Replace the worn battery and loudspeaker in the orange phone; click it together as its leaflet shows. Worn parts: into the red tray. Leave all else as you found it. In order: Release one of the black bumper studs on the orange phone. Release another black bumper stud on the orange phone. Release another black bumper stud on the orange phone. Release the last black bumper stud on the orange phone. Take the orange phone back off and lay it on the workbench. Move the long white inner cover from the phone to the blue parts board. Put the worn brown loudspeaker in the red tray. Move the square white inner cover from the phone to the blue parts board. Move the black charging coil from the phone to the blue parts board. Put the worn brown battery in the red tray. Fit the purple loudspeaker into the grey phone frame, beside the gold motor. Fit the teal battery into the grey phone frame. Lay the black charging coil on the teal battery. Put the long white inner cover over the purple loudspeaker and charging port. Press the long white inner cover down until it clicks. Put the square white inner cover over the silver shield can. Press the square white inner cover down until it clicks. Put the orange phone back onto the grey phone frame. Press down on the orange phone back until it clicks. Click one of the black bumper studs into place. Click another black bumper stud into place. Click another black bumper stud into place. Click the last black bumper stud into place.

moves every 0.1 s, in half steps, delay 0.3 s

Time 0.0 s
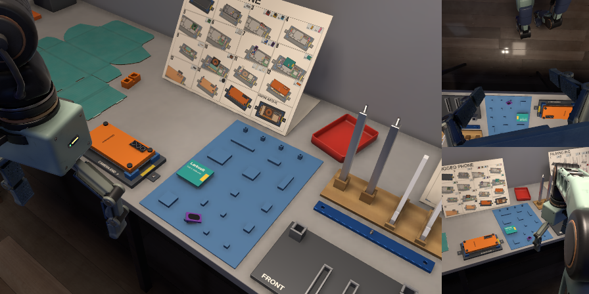C544 R450615331499600500407499536138e373525295

hold
B501499500
B502496500
B504491500
B507487500
B510483500
B512479500
B513475500
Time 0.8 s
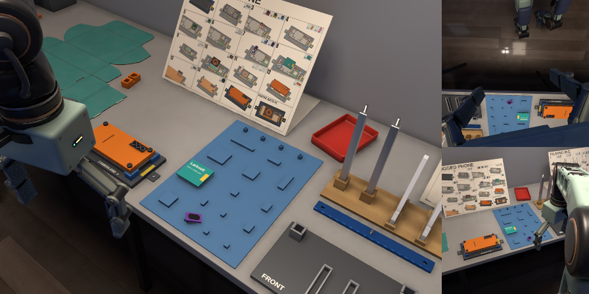C544 R452615331499600500407500536138e375525295

B514472500
B516470500
B518468499
B519466499
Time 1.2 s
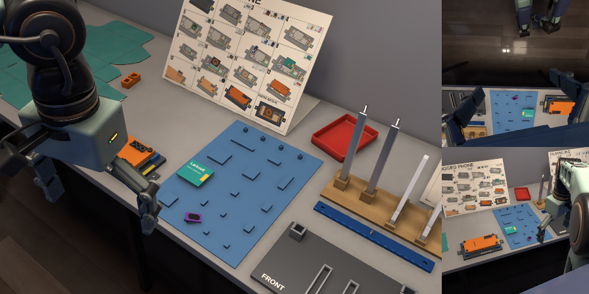C544 R462615332499600500407500536138e386525296

B519464500
B520463500
B520462500
B520462500
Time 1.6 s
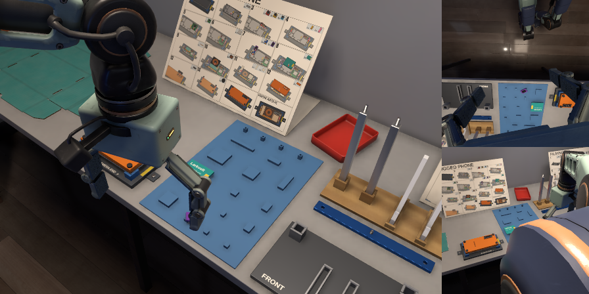C544 R478615334499600500407500536138e402525298

B520463500
B519465499
B518466500
B517468500
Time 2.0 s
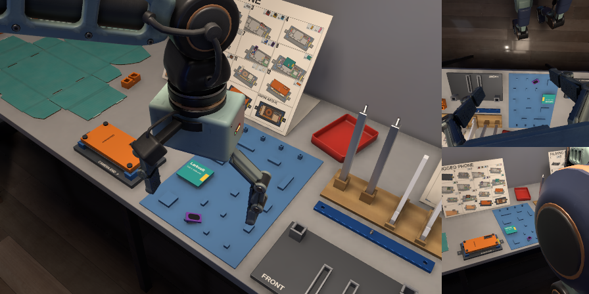C544 R497615337499600500407499536138e420525301

B516471500
B514474500
B512477500
B511480500
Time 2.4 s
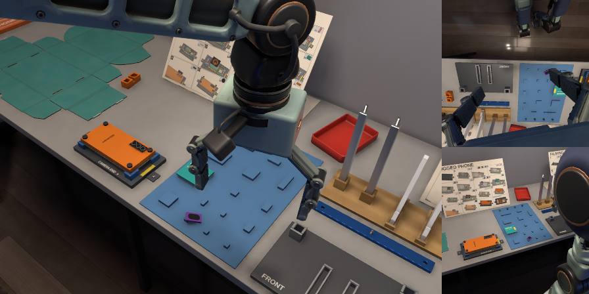C544 R514615339499600500407499536138e437525303

B509484500
B506489500
B504493499
hold
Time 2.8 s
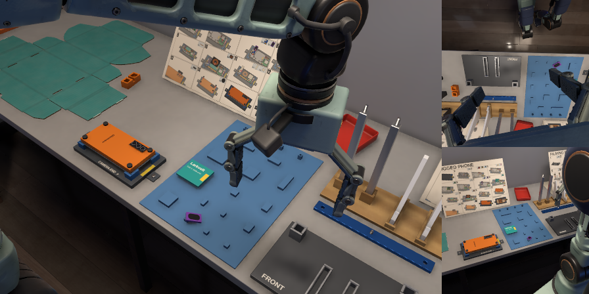C544 R526615340499600500407499536138e449525304

hold
hold
hold
hold
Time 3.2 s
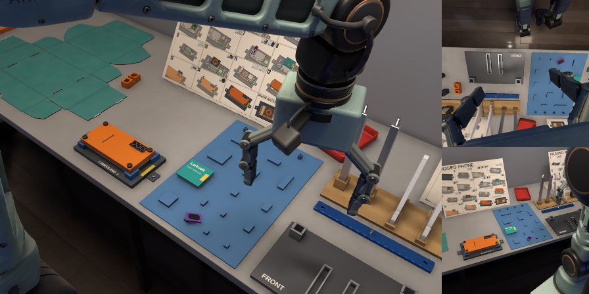C544 R530615341499600500407499536138e453525305

R474490519500518500460
R445484540500538500460
R423488557500550500460
R409496568501560502460
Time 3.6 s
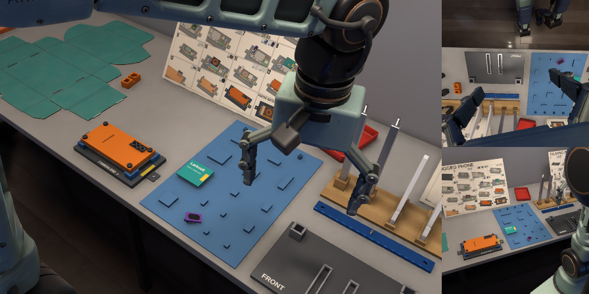C544 R530615341499600500407499536138e453525305

R404498572501566502460
R403498571501566502460
R403500571501566502460
R401502572501568502460
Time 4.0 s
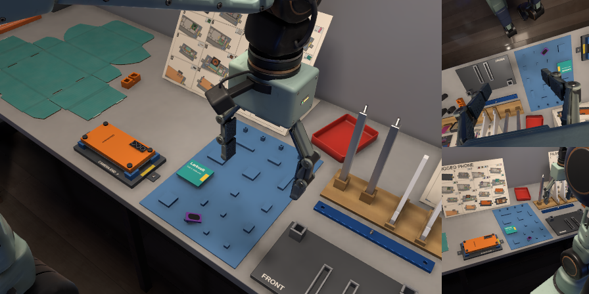C544 R514613353500600500426500567106e447525299

R401500572503568503460
R403500571503566503473
R404500572501566502500
R404500572501566502500
